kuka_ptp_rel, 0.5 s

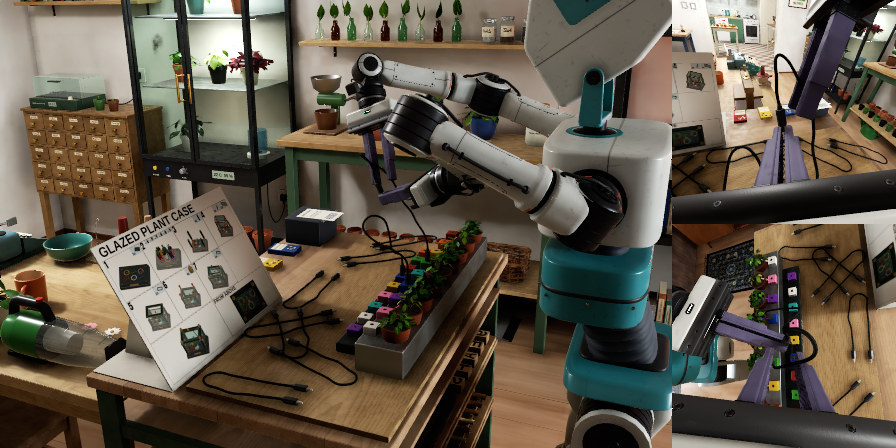R joints 108 13 -92 46 130 -105 -36, 516 -56 284, -30 36 -88, 91 -16 -38, 33. L joints 121 19 -115 130 -148 70 128, 498 -27 245, 85 -33 -40, -26 -94 23, 4. Torso joints 398. Base. Camera -57 1386 721, 41 -85 -33, -90 -43 -3

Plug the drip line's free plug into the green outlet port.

R: PTP_REL {A1 -0.85, A2 -3.97, A3 0.89, A4 -3.30, A5 -0.71, A6 1.06, A7 0.80}
L: PTP_REL {A1 0.00, A2 -0.12, A3 0.04, A4 -0.06, A5 0.07, A6 0.05, A7 -0.01}
L: GRIP(0.0)
